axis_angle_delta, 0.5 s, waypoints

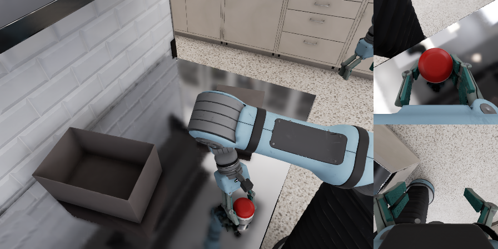R 553 -272 1006, 0 0 -100, 0 -100 0, 120. L 176 378 951, -48 -13 -87, -26 97 0, 61. Camera -107 566 1690, 66 -12 -74, -25 -96 -7

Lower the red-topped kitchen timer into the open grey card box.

left position: 5.3 9.5 8.5; rotation: 0.02 0.00 -1.00 31.3; gripper: 5.7
